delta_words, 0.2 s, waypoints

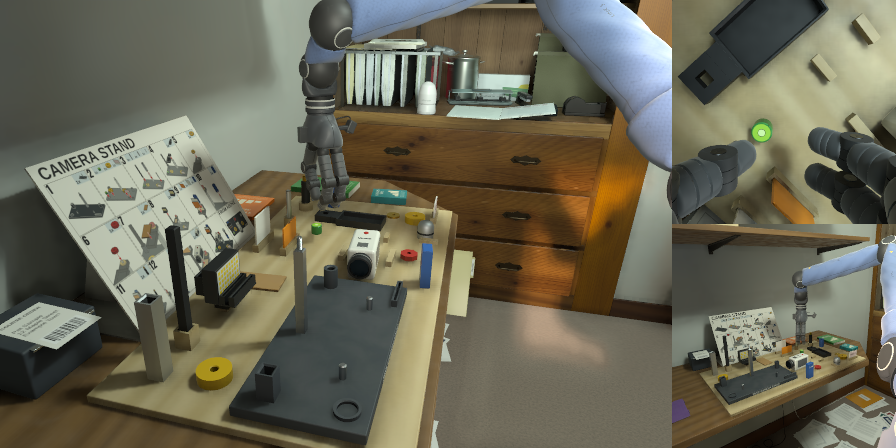R -28 353 995, 2 100 -2, 48 -2 -87, 38, tips 0 -33 177, 15 28 178, -15 28 178. Base. Camera 461, 0 39 92, 100 0 0

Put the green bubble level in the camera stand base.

R left 2 down 8 away 4 tipaway 1 cw 1 tipleft 1 close 15t500506498i500494498m500494498 B500500500
